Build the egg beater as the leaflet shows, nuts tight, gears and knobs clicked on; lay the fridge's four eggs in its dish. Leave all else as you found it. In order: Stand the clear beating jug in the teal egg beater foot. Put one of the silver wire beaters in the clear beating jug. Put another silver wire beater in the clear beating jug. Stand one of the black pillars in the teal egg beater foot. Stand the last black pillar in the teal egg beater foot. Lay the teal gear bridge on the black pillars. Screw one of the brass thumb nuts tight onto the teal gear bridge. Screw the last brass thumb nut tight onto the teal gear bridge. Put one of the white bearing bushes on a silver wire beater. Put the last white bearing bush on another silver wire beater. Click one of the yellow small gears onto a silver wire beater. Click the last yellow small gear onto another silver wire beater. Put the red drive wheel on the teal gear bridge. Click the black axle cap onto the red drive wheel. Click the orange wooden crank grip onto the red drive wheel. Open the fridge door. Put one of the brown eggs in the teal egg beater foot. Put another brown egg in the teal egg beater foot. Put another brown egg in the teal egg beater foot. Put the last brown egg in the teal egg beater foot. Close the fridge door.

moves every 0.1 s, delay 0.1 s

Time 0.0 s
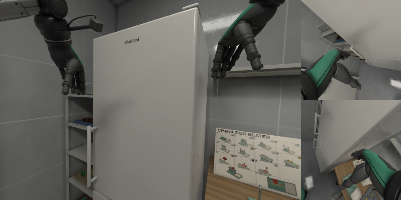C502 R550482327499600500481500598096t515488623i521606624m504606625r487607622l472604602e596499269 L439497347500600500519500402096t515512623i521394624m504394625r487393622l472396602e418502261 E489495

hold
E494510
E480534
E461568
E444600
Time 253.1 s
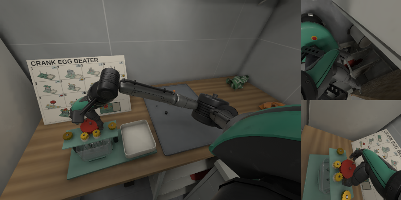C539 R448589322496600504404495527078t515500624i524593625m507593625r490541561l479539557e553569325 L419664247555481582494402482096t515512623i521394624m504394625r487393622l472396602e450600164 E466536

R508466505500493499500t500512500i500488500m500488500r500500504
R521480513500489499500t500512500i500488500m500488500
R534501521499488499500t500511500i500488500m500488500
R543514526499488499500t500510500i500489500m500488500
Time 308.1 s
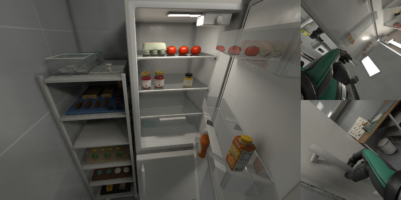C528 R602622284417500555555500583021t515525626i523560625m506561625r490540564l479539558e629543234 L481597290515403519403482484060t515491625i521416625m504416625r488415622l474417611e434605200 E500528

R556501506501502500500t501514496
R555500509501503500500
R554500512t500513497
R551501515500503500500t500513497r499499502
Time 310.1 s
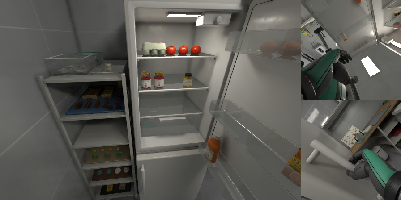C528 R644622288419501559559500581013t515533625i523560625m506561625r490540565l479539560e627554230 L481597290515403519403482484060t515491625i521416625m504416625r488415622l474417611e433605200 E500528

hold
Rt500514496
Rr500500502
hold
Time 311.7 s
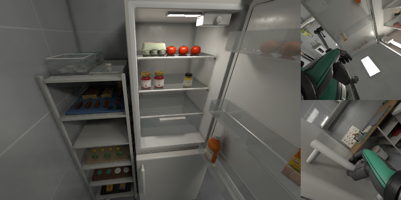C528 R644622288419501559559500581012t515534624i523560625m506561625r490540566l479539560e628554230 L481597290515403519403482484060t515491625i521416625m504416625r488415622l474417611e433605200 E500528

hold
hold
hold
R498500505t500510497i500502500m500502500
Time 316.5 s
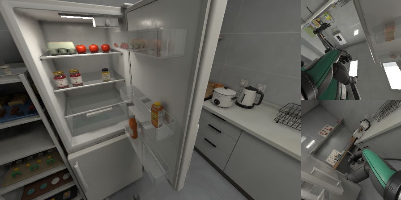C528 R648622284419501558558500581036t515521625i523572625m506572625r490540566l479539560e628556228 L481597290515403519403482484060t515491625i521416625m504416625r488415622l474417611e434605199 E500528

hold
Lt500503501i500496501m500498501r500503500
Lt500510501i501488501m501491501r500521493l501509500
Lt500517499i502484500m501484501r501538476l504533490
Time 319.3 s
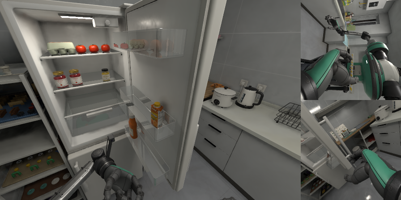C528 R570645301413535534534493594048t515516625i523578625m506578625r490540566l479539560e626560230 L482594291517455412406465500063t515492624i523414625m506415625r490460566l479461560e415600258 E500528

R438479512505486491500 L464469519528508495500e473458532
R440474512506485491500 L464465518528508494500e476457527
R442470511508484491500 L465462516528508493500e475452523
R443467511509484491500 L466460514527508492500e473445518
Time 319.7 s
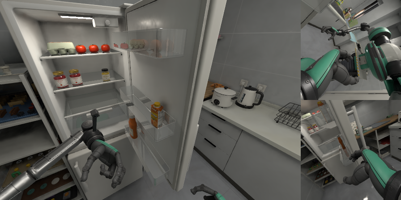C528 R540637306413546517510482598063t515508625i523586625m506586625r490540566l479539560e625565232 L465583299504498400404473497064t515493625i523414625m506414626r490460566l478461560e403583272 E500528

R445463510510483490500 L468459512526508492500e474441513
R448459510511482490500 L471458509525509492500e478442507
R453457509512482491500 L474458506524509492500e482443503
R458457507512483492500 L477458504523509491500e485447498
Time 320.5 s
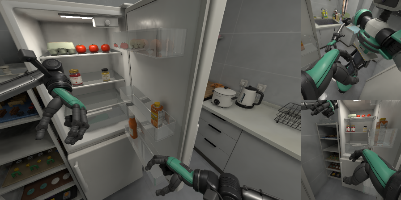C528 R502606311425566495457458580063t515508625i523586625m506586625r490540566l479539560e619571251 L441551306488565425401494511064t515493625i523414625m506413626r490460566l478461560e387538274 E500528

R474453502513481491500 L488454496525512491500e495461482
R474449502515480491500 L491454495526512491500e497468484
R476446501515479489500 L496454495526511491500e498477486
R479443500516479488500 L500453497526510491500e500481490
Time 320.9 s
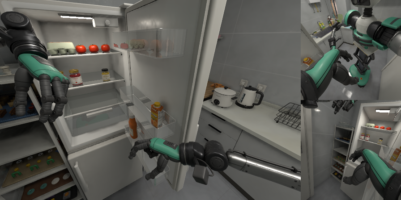C528 R491587312437577490432452556063t515508625i523586625m506586625r490540566l479539560e614566267 L436534306488589456404500527064t515493625i523414625m506413626r490460566l478461560e385522268 E500528

R483441499516479486500 L505452499527509492500
R487440498515480484500 L510452502527507492500
R491438497515483482500 L516450507527504492500
R494436497515487480500 L520447513527500492500e512478501
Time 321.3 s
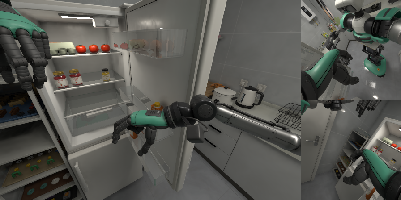C528 R484564311457590492411459521063t515508625i523586625m506586625r490540566l479539560e603556285 L439515307496600494408499539064t515493625i523414625m506413626r490460566l478461560e386515265 E500528

R497434498515492479500 L523447519525495492500e515475503
R500433497515496479500 L523448524523490492500e516476503
R504432497515501480500 L521449529521487492500e517477503
R507434496515506482500 L518453530519486492500e517479502
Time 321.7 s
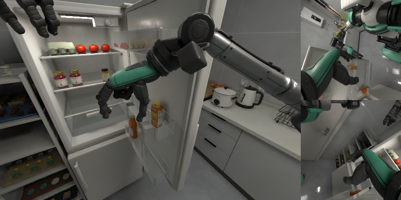C528 R484540311481598506402481503063t515508625i523586625m506586625r490540566l479539560e588533297 L447495314505596526406496535064t515493625i523414625m506413626r490460566l478461560e391505266 E500528

R509435495514511485500 L513462527515487493500
R511435493514514488500 L509473520511490495500
R512435491514515492500e485447478 L504486511506494497500
R514436489514516495500e489452473
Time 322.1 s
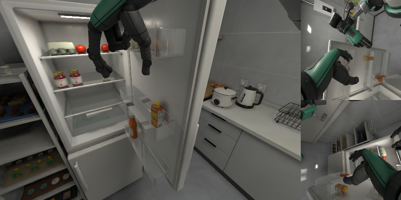C528 R488510310510595529401506514063t515508625i523586625m506586625r490540566l479539560e577508293 L454476327507586551401499515064t515493625i523414625m506413626r490460566l478461560e398498267 E500528

R516438487514517498500e493458471
R517443486513517500500e495465472
R514453487511514502500e496473476
R511467491508509501500
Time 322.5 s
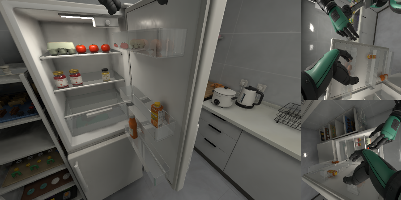C528 R495484305522588543408504538063t515508625i523586625m506586625r490540566l479539560e574490282 L454475328507585553401500513064t515493625i523414625m506413626r490460566l478461560e398498267 E500528

R506484496504505500500
hold
hold
R500500501
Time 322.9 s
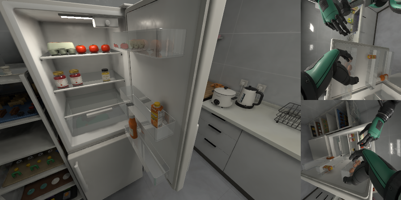C528 R498475303525585547412500547063t515508625i523586625m506586625r490540566l479539560e573485278 L454475328507585553401500513064t515493625i523414625m506413626r490460566l478461560e398498268 E500528

B501501499
B504506494
B510514484
B518523474
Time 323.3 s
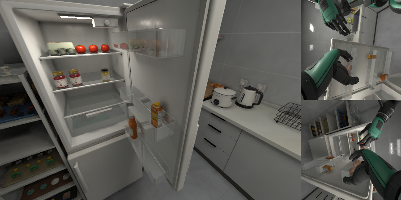C528 R498475303525585547412500547063t515508625i523586625m506586625r490540566l479539560e572485278 L454475328507585553401500513064t515493625i523414625m506413626r490460566l478461560e397498268 E500528

B525531464
B531539456
B535545449
B539549443
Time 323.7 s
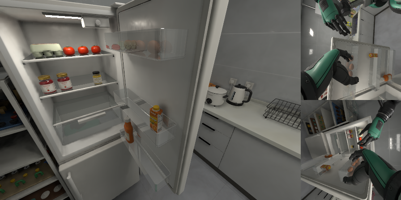C528 R498475303525585547412500547063t515508625i523586625m506586625r490540566l479539560e572486278 L454474328507584553401500513064t515493625i523414625m506413626r490460566l478461560e397498268 E500528

B542551439
B544553437
B545554437
B544553438
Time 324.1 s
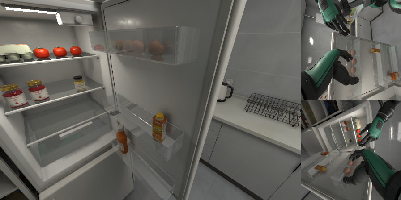C528 R498475303525585547412500547063t515508625i523586625m506586625r490540566l479539560e573486278 L454475328507584553401500513064t515493625i523414625m506413626r490460566l478461560e398498268 E500528

B542550440
B538546445
B533542451
B528535459
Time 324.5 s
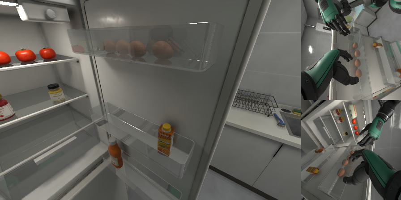C528 R498475303525585547412501547063t515508625i523586625m506586625r490540566l479539560e574485277 L454475328508585553401501513064t515493625i523414625m506413626r490460566l478461560e399498267 E500528

B522528468
R505499496 B515519478
B508511488
hold
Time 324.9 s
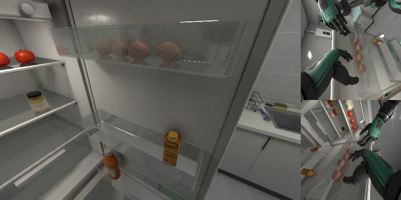C528 R498475303525585546412501547063t515508625i523586625m506586625r490540566l479539560e574485276 L454475328508585553401501513064t515493625i523414625m506413626r490460566l478461560e399498266 E500528

hold
hold
hold
hold
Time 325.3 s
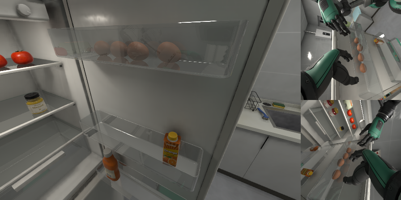C528 R498475303525585547412500547063t515508625i523586625m506586625r490540566l479539560e573485277 L454475328507585553401500513064t515493625i523414625m506413626r490460566l478461560e398498267 E500528

hold
hold
hold
hold
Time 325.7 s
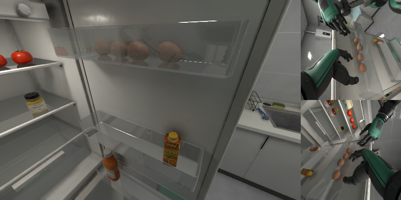C528 R498475303525585547412500547063t515508625i523586625m506586625r490540566l479539560e573485277 L454475328507585553401500513064t515493625i523414625m506413626r490460566l478461560e398498267 E500528

hold
R506505507499503503500 L506505507501501503500
R510511516499506506500 L511511516502503506500
R514514522498508508500 L515515523503504508500
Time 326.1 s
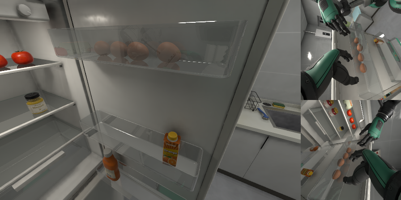C528 R499476304524585546412499548063t515508625i523586625m506586625r490540566l479539560e574486278 L454475329507584553401499514064t515493625i523414625m506413626r490460566l478461560e398498268 E500528

R517515524498509508500 L516515524504504508500
R517515523498509508500 L517516523504504508500
R515514520498508508500 L516515520504504508500
R512511516499507507500 L512512516503503506500
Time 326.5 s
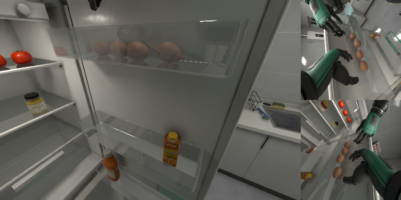C528 R504481311520589542418492557063t515508625i523586625m506586625r490540566l479539560e581492280 L459481337501583556402489518064t515493625i523414625m506413626r490460566l478461560e403497273 E500528

R509509512499506505500 L508508512502502505500
R505505507 L504505507
L501502503501501501500
hold
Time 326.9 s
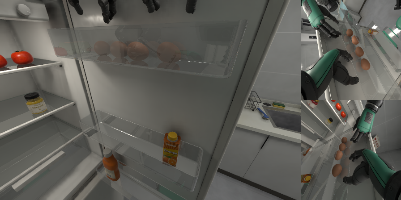C528 R509486318516591538425486565063t515508625i523586625m506586625r490540566l479539560e586497282 L464486344496580559405479522064t515493625i523414625m506413626r490460566l478461560e407497276 E500528

hold
hold
hold
R503510502501496499500 L499509503498506500500e499503501
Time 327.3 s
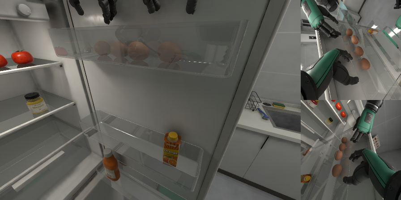C528 R509486318516591538425486565063t515508625i523586625m506586625r490540566l479539560e586497282 L464486344496580560405479522064t515493625i523414625m506413626r490460566l478461560e407497276 E500528

R504520504503492498500 L497519507497511501500
R505526506503491498500e519519502 L496525509497513501500
R504525506502492499500e518517501 L497524509497513501500
R503523504501495499500 L498523505
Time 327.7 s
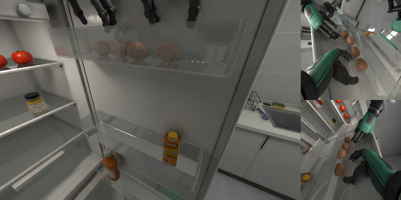C528 R510491319515590542421486559063t515508625i523586625m506586625r490540566l479539560e591502283 L464491346502581558408479532064t515493625i523414625m506413626r490460566l478461560e407500278 E500528

R501521501 L499521501499503500500
R500518499 L499517498
R499514498 L499514498
R500512499 L500512499
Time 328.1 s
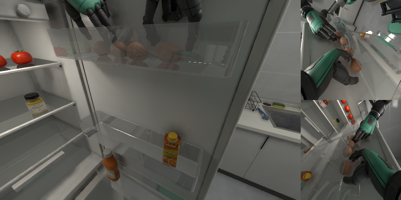C528 R510501321514589544417486554063t515508625i523586625m506586625r490540566l479539560e595507283 L463501348507583556412479542064t515493625i523414625m506413626r490460566l478461560e403505279 E500528

R501511500t500503500i500498500m500497500 L501513501t500498500i500503500m501502500
R500507502t500505500i500495500m500495500 L502509501t500495500i501500500m501505500
Rt500505500m500495500 L502503500i500499500
R499499501t500504500i500495500m500495500 L502500499t500496500m500505500
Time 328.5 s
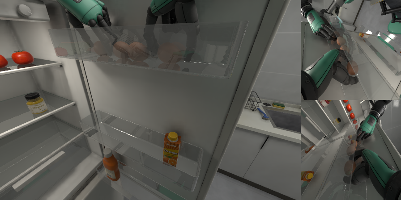C528 R511506321514589544417486554061t515509625i523585625m506585625r490540566l479539560e597509284 L463506348507583556411480542061t515492625i524415625m506416625r490460566l478461560e401507279 E500528

Rt500504500i500495500m500495500 L502500499t500496500i500498500m500505500
R498499500i500495500m500495500 L502501498t500496500m500505500
Rt500499500i500495500m500501500 L502501499t500501500m500502500
R499499501t500504500i500499500m500499500l500500499 L502501499t500496499i500502500m500501499l501500499
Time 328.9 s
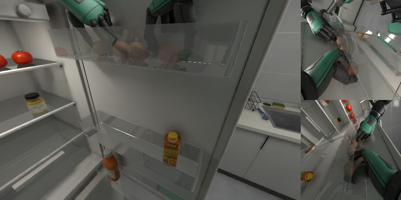C528 R510506321514589544417486554051t515512625i524578626m506579626r490540566l479539560e597509284 L464506347507583556411479542053t515487625i523415625m506422626r490460566l478461560e401507279 E500528

Rt501509499i500498500m500497499r500500498l500500498 Lt500491499i500504500m500503499r500500497l501500498
Rt501514498i500497499m500494498r500500497l501500497 Lt501487499i500505500m500505499l501500497
Ri499495499r500500497 Lt501489499m500506499r500500497
Ri499493499m500493499r500500497l501501497 Lt501488499i500505500m500508499r500500497l501500497
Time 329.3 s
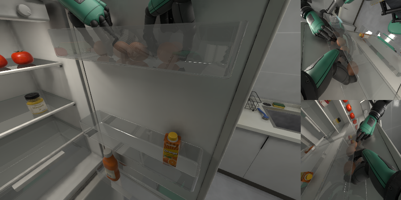C528 R510506321514589544417486554049t515514624i524578626m506579625r490540564l479539558e596509284 L464506347507583556411479542050t515486624i523419625m506422625r490460564l479461558e401507279 E500528

R500499500t500512499r500500497 L501499500r500500497
R500495500r500500497l500500498 L501495500r500500497l501499498
R500490500r500500497l500500498 L500491500m500508498r500500497l500500498
R500484500 L500484500
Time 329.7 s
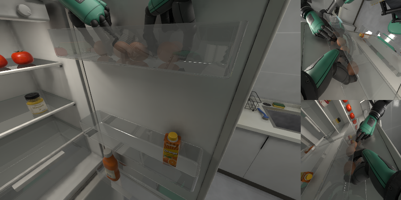C528 R510505321514589544417486554049t515514624i524577625m506578625r490540561l479540555e596509284 L465505347507583556411479542049t515485624i523420626m506423626r490460561l479461555e402507279 E500528

R500479499r500501497l500501498 L500478499r500499497l500500498e512486500
R499472498 L500471498500498500500
R498467496e488482496 L499466496500496500500
R496462492r499501499l500501499 L497463492500491500500r500499499l500499499
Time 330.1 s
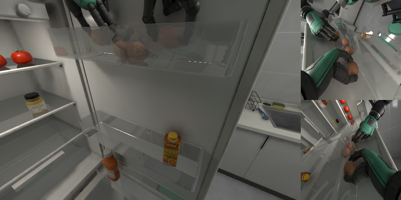C528 R509497321514589543417486554049t515514625i524577625m506578625r490541558l479541552e593505284 L464497347506583555411480541049t516485624i523420626m506423626r490459557l479460552e406502279 E500528

R495462490 L496463489500486501500
R495469490 L496469490501487501500
R496478492r500501499 L497478493501490500500r499499499l500499499
R498489496 L498488497
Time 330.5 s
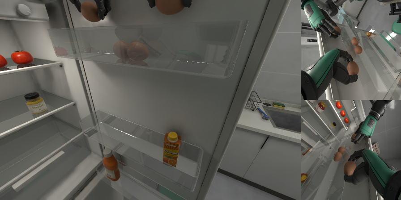C528 R508482318514589543417486554049t515514625i524577625m506578625r490542557l478542552e586496282 L463483343497583556406479527049t516485624i523420626m506423626r490459557l479459551e412494277 E500528

L500496500500498500500
hold
hold
R500500500 L500500499
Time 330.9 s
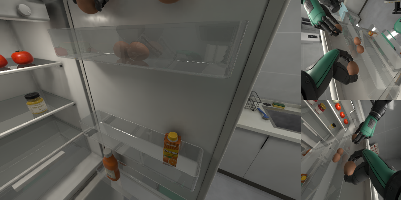C528 R507480317514589544417486554049t515514625i524577625m506578625r490542556l478542551e584495282 L462480343495583556405479522049t516485624i523420626m506423626r490458556l478459551e413493276 E500528

hold
hold
hold
hold
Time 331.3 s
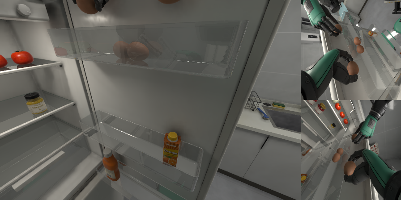C528 R507480317514589544417486554049t515514625i524577625m506578625r490542556l478542551e584495281 L462480342495583556405479522049t516485624i523420626m506423626r490458556l478459551e412493276 E500528

hold
B498498501
B496494502
B493490503
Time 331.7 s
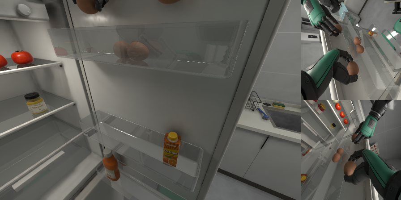C528 R507480317514589544417486554049t515514625i524577625m506578625r490542556l478542551e584495281 L462480343495583556405479522049t516485624i523420626m506423626r490458556l478459551e413493276 E500528

L503498497 B491487504
B488485505
B486482506
B484479507
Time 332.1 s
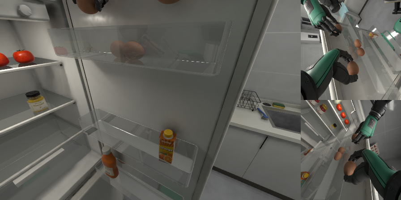C528 R507480317514589543417486554049t515514625i524577625m506578625r490542556l478542551e585495281 L462480343495583556405479522049t516485624i523420626m506423626r490458556l478459551e413493276 E500528

B483476508
B481473509
B479471509
B477469510
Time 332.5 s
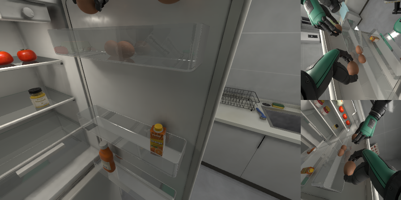C528 R507480317514589544417486554049t515514625i524577625m506578625r490542556l478542551e586495281 L462480343495583556405479522049t516485624i523420626m506423626r490458556l478459551e414493275 E500528

B475467511
B473464512
B472462512
B472461512
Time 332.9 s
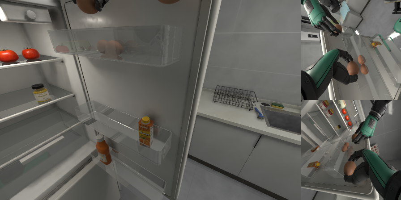C528 R507480317514589544417486554049t515514625i524577625m506578625r490542556l478542551e586495280 L462480343495583556405479522049t516485624i523420626m506423626r490458556l478459551e414493274 E500528

B471460513
B470458513
B469457514
B468457514
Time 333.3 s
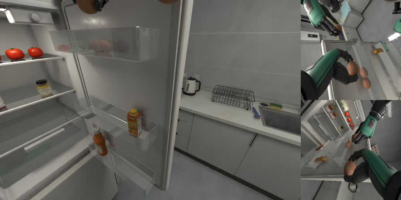C528 R507480317514589544417486554049t515514625i524577625m506578625r490542556l478542551e586495280 L462480343495583556405479522049t516485624i523420626m506423626r490458556l478459551e415493274 E500528

B468456514
B468456514
B468456515
B468457514
